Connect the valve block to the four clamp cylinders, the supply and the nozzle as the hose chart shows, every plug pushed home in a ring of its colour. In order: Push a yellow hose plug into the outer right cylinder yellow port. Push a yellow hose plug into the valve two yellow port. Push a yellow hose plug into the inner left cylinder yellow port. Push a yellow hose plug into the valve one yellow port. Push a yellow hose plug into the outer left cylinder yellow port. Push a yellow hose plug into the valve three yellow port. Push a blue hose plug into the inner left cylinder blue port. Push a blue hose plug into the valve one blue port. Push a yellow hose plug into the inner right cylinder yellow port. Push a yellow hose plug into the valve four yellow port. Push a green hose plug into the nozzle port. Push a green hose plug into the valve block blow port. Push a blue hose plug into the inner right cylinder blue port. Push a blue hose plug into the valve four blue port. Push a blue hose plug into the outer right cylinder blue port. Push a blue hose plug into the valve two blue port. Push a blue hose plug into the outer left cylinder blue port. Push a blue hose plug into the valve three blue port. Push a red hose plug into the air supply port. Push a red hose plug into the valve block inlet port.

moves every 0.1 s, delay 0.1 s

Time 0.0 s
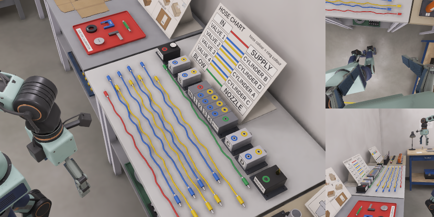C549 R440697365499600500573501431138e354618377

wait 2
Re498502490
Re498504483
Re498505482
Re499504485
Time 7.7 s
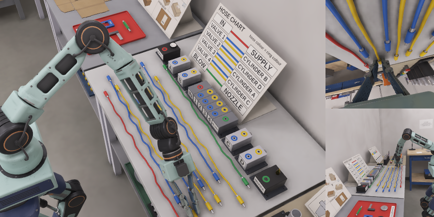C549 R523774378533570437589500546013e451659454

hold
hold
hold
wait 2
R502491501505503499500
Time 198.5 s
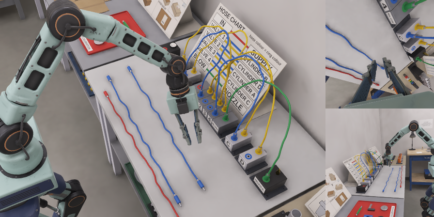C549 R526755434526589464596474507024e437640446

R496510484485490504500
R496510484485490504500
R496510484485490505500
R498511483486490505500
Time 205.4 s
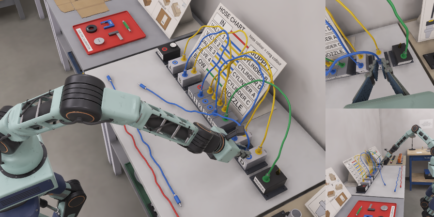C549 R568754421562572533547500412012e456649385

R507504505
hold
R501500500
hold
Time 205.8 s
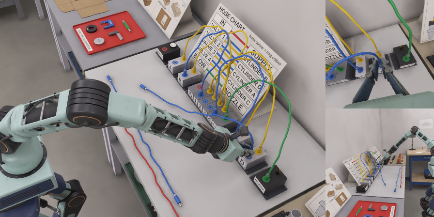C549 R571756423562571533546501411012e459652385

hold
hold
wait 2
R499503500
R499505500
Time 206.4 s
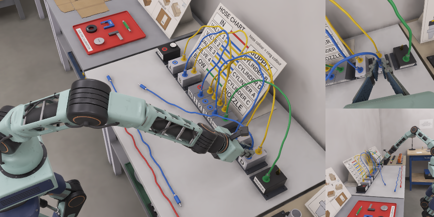C549 R571756423562571533546501411012e459653385

R500506500
R500506500
R499506501
R498506500
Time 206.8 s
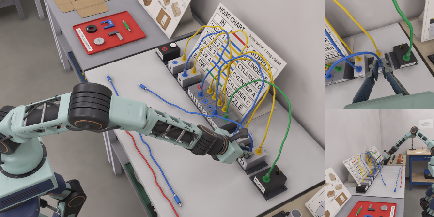C549 R571758423562571533546501411012e460654384

R499507500
R499507500
R499507500
hold
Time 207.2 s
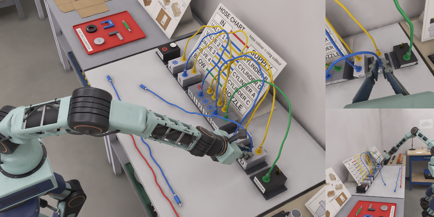C549 R571759423563570533546501411012e460655382

hold
R499509500499500502500
R499513500499500503500
R499515500499500504500
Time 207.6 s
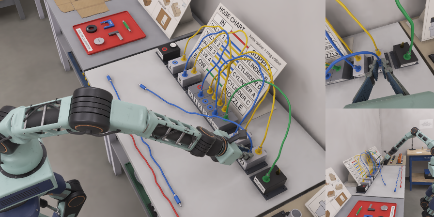C549 R571760423563571533546500411012e460656382

R498517500
R498518499499500502500
R498513499500500500500
R498507499501500501500
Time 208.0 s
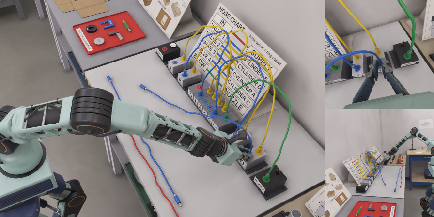C549 R571761423563570533546500411012e461657383

R499502500
R500499500500500501500
R500498500
hold
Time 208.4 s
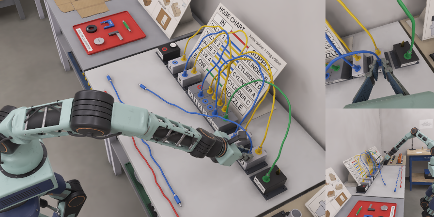C549 R571761423563570533546501411012e461657381

R500497500
hold
hold
R500498500500500500512
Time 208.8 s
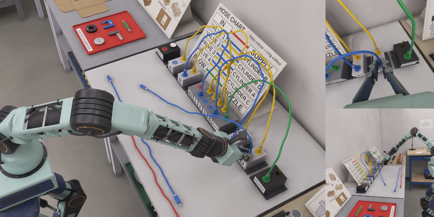C549 R571761423563571533546501411012e461656382

hold
hold
hold
R494499497
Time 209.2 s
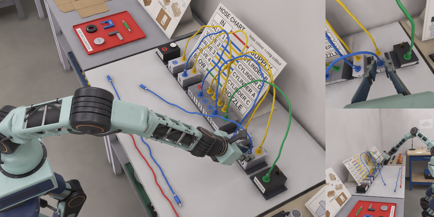C549 R571760423563571533546501411024e461656382

R485494493501501501500
R477488488501502504500e484476506
R471483486501504509500e481466527
R468483493502507513500e481465543
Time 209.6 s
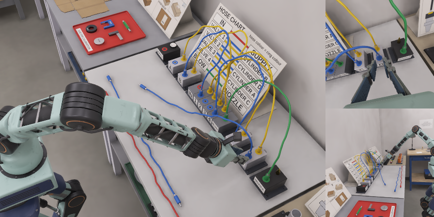C549 R564757419561573532544503410024e457651381

R468485501502509516500e483471552
R470489514502509517500e487480554
R471494527502510518500e490487553
R472497535502510518500
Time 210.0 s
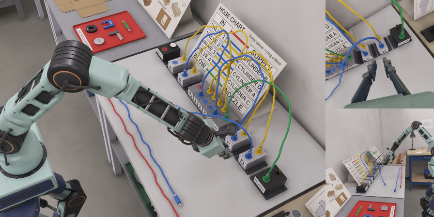C549 R550751422546584528530515406024e449639400

R473498537501510518500
R473499537501510518500
R473499537502509518500
R473500537502509518500
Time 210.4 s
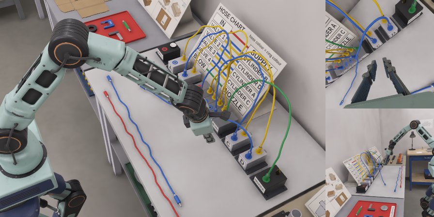C549 R538750437527593525510523403024e446636418

R473499537502510518500
R473501538502510518500
R474502536503509517500
R474503537503509517500
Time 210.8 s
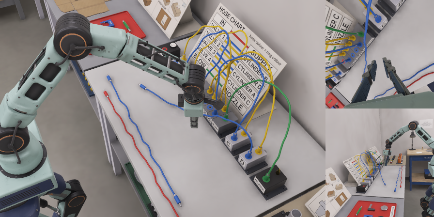C549 R525750455503597526487526404024e446640429

R474506539503509517500
R475508541503509517500
R476510541503509517500
R476510541503509517500
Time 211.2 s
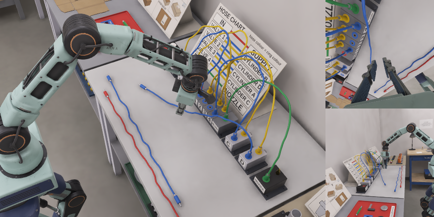C549 R515753470485594529469524408024e449644434

R476511542503510517500
R476511542503510517500
R475511541503510517500
R476511539503509517500
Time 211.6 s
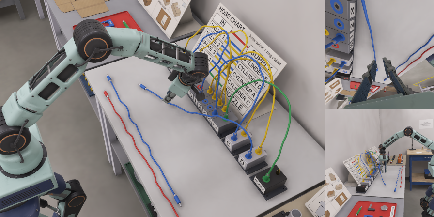C549 R504757488466587536451516414024e454652440

R475512539503509517500
R476515536502509515500e508521513
R479517528502507513500e506519511
R483516520502506510500
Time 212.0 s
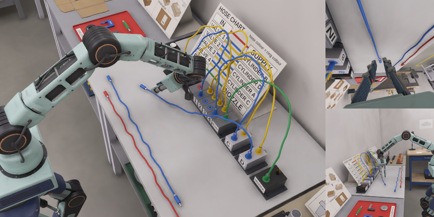C549 R492764505450575544436503423024e459664447

R490512511502504506500
R494507506501502503500
R498504501
R500501500
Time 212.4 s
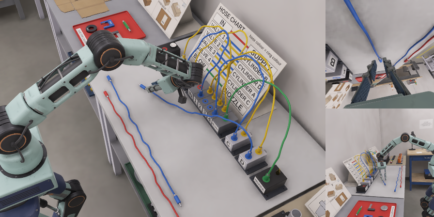C549 R489768509447571547433500425024e460667448

hold
hold
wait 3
R492502507501500501500
R484505515
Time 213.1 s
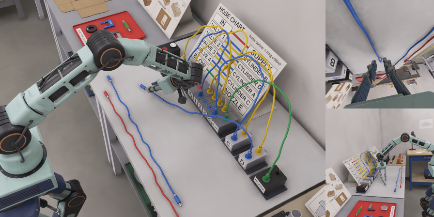C549 R489768508448571547433500425024e460667448

R481507517
R483508515
R490510510
R495512505
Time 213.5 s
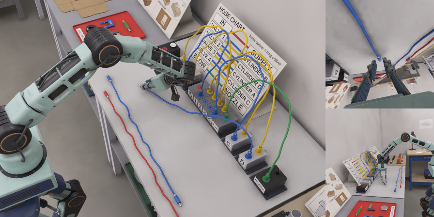C549 R482770515447570547433500425024e458666451

R499510501500500501500
R500506500
R501503500
hold
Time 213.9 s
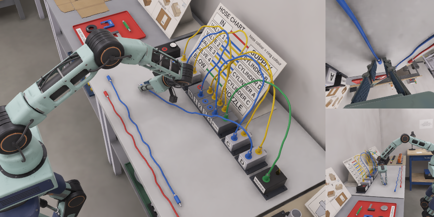C549 R481774516446570547434499425024e459669452

hold
R500503500500500499490
R500503500500500499490
R500503500500500499476
R502503501500500499500
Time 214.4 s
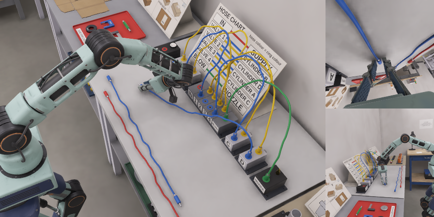C549 R481774516446569547434499425020e459669452

hold
hold
hold
hold
R501490500499497494500
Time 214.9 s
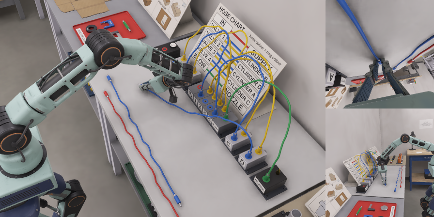C549 R481774516446570547434499425012e459669452

R502477500499494489500
R504470497498492486500
R507475493497492485500
R510480490497491484500
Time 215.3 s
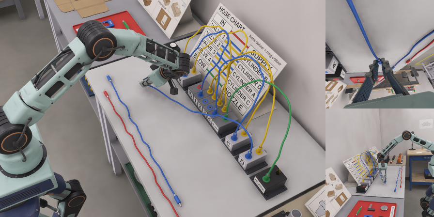C549 R482767515453577543440507420012e453660452

R511484488498491484500
R512486487498491484500
R513487487498491484500
R512487487497491484500
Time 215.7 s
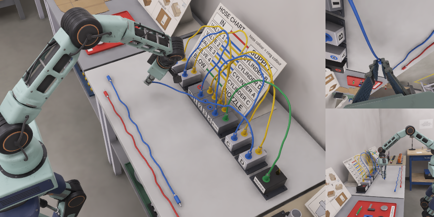C549 R486759510468588535454518413012e444649451

R512487487497491484500
R511487486497491484500
R511488486498491484500
R511488486498491484500
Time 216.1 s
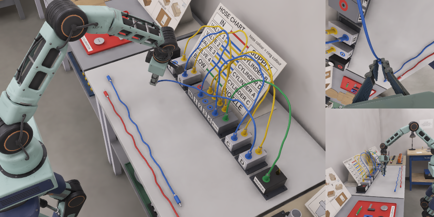C549 R492754504486595528472524407012e436641448

R512489486497491484500
R514492485497491484500
R517495484498491484500
R519497483498492484500
